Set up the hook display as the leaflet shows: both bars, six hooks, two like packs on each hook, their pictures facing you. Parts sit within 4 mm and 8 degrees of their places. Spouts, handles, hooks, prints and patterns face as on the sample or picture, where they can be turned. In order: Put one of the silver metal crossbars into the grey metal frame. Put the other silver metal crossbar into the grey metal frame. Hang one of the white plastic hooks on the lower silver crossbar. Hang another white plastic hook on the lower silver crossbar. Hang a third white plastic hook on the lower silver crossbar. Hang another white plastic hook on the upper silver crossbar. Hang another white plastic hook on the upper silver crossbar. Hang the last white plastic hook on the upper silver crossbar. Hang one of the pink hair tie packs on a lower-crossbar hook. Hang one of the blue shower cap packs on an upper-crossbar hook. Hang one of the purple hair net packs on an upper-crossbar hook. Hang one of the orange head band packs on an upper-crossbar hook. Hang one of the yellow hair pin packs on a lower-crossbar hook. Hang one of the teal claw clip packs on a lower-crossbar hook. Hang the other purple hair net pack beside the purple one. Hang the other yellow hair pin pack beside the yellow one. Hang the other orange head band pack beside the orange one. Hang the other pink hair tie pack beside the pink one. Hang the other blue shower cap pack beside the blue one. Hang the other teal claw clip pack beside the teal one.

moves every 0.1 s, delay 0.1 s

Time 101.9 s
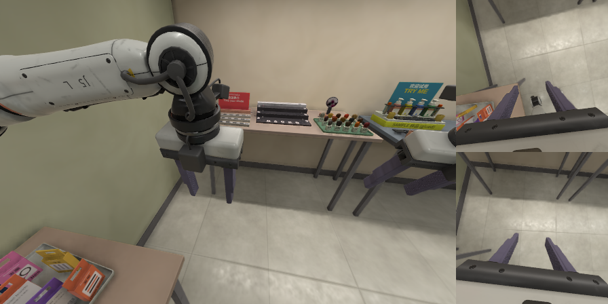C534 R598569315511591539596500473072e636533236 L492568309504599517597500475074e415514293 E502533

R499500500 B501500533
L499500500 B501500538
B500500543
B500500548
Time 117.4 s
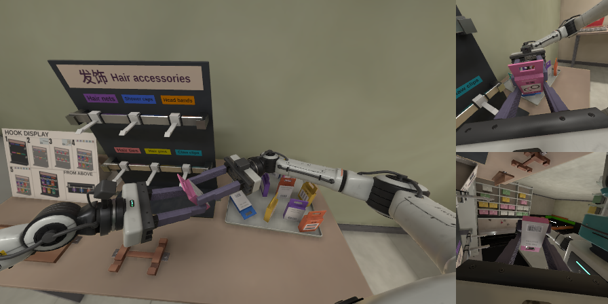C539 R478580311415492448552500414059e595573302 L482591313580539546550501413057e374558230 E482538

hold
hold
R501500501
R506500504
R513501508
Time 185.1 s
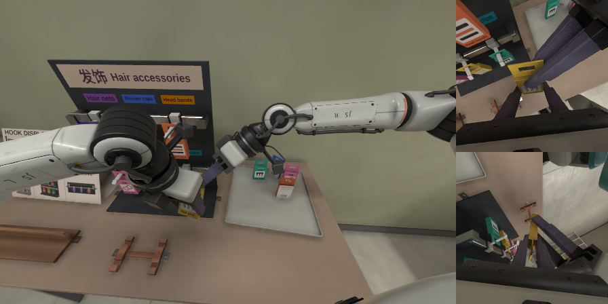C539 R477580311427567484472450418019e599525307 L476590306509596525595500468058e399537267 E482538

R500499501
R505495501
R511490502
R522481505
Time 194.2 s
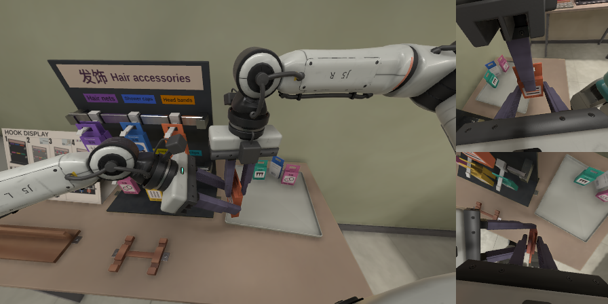C539 R505579309492600498598509519033e586513310 L505584308575564515520500402057e390545260 E482538

R500499499
R501493500
R502484500
R503471501
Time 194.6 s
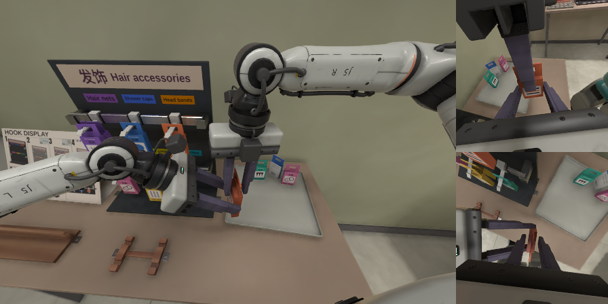C539 R506576309492600498598509519033e586512309 L505584308575564515520500402057e390545259 E482538

R505461503500502500500
R512462508500508500500 L498499501500498500500
R519469516500514499500e512488489 L494498503500494500500
R529479526499523499500 L485495508500486500500
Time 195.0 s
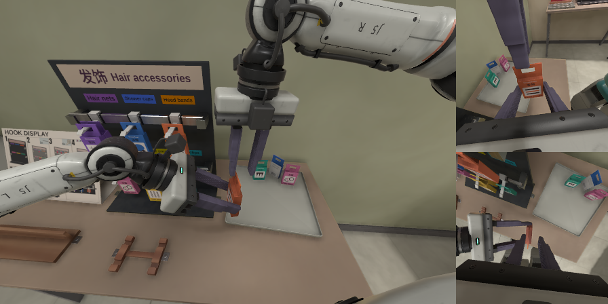C539 R510561312491600499599509511033e588508307 L505584309575564517522500403057e390545259 E482538

R536489535499531498500 L476493512500478501500
R540498539499534498500 L468490515500472501500
R542504540499535498500 L462487517500467500500
R542513540499535498500e520509491 L458486518499463500500
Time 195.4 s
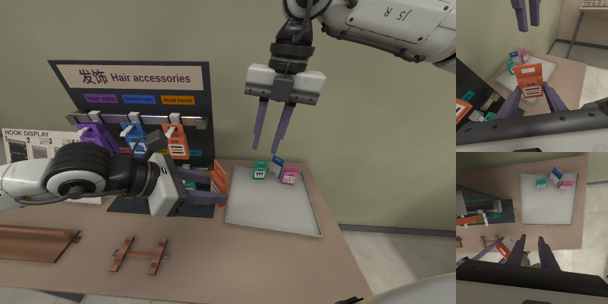C539 R526557327493600500593507465033e597508302 L493580314564564543555500417057e384538253 E482538

R542522540499535498500 L456485519500462500500
R541529540500535498500 L454485519500462500500
R540534538500534498500 L455486518500462500500
R538538535499531499500 L462488514500467500500
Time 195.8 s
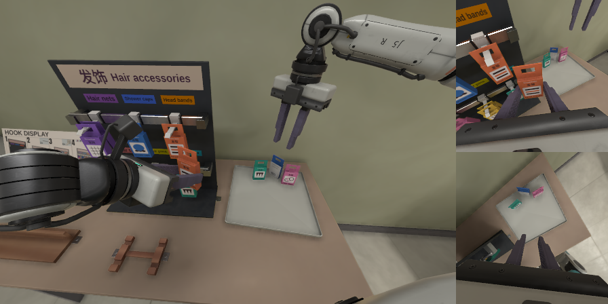C539 R544567345496600501562503421033e605514299 L473574322531564570592500460057e381534249 E482538

R535542534500529499500 L470491510500475500500e510487511
R532546531500528498500 L480495506500484500500e507490507
R530549529500526498500 L490498503500492501500e504496505
R529549528500524499500
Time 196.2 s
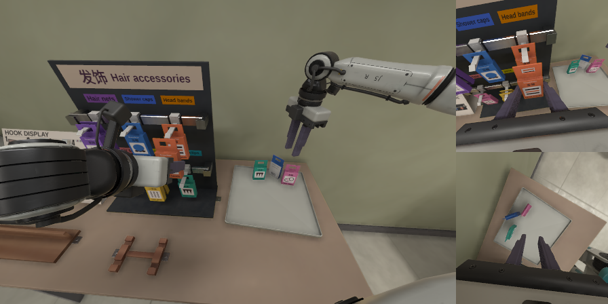C539 R560587359498600500521501402033e608521300 L462570326506564577600500492057e385530253 E482538

R527547526500523499500 L500500500
R522538522500519499500e492509508
R515528517501514499500
R508516510501508500500
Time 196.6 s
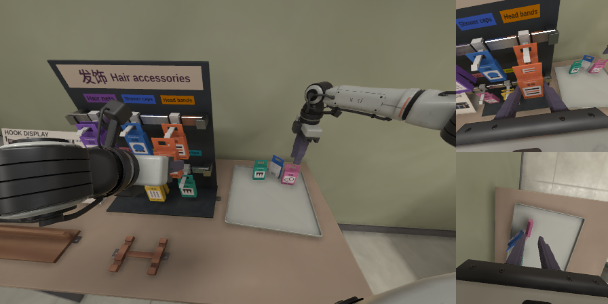C539 R571605369500600499489499401033e606527303 L461570326505564577600500493057e385530254 E482538

R503507504501503500500
hold
R499500500
hold
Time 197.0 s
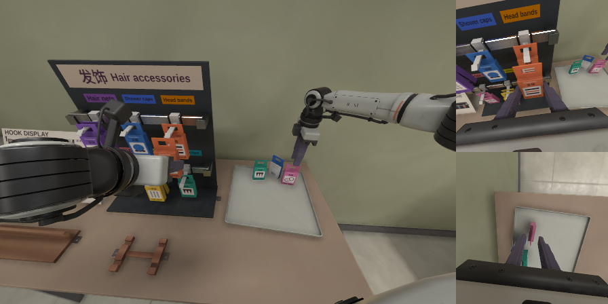C539 R573608371500600500483500401033e605529304 L461570326505564577600500493057e386530254 E482538

hold
R500504500 L500499503500499500500
R500509500 L500499508
R500518500500501500500 L501498513500499500500
R500526500 L501497516
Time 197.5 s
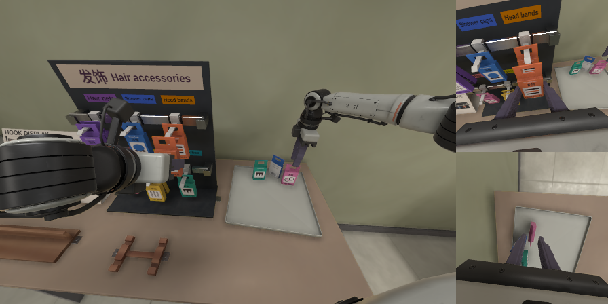C539 R573610371500600500484500401033e605530304 L461570328505564577600500494057e386530255 E482538

R500531500500501500500 L501495519
R500531500500502500500 L501495520
R500524500 L501498515
R500516500 L501502509
